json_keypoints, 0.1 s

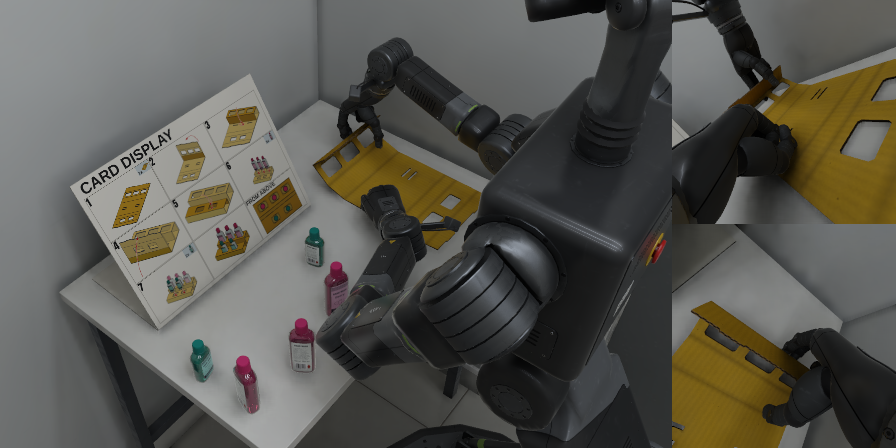R 553 -341 56, -27 1 -96, 96 -2 -27, 66, tips 15 6 124, 24 88 125, 6 87 125, -10 40 66, -21 39 60. L 418 -233 -8, 36 -34 -87, -68 54 -49, 0, tips 34 -68 98, 21 -43 63, 6 -41 64, -10 -37 58, -22 -37 55. Base. Camera -162 697 1074, 42 -56 -71, -79 -61 0
{"right": {"points": [585.4, -341.9, 171.8, 511.1, -340.2, 68.2, 594.0, -342.1, 44.6], "thumb": [15.0, 6.5, 124.3], "index": [23.7, 87.9, 125.4], "middle": [6.0, 87.4, 125.0], "ring": [-9.8, 40.2, 66.4], "little": [-20.9, 39.3, 59.9]}, "left": {"points": [375.3, -192.7, 96.4, 411.7, -227.9, -12.9, 425.3, -238.7, -3.0], "thumb": [34.1, -68.2, 97.6], "index": [20.7, -42.6, 62.7], "middle": [5.5, -40.5, 64.0], "ring": [-9.9, -37.3, 58.4], "little": [-21.9, -37.1, 54.5]}, "base": [0.0, 0.0, 0.000]}

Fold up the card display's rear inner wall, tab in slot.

{"right": {"points": [556.3, -341.7, 197.7, 483.4, -340.1, 93.1, 566.5, -342.1, 70.6], "index": [23.6, 87.4, 125.4], "middle": [5.8, 86.9, 124.9], "ring": [-9.9, 40.3, 66.6], "little": [-20.7, 39.3, 60.0]}, "left": {"points": [374.1, -191.6, 79.6, 411.9, -223.9, -30.1, 425.5, -234.9, -20.3], "thumb": [33.0, -54.1, 108.5], "index": [20.7, -42.3, 63.1], "middle": [5.7, -40.7, 63.8], "ring": [-9.9, -36.7, 59.1], "little": [-22.0, -37.3, 54.0]}, "base": [-0.1, 0.0, 0.000]}
